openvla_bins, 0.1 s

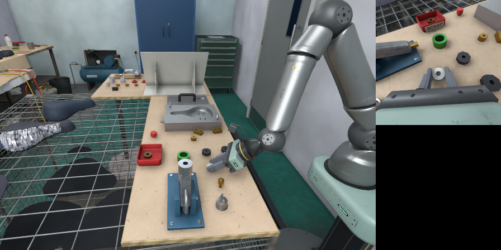R 86 141 726, -73 44 53, 32 -46 83, 30. Base. Camera 494, 2 -87 -49

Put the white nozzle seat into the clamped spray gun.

128 128 128 128 128 128 62 128 128 128
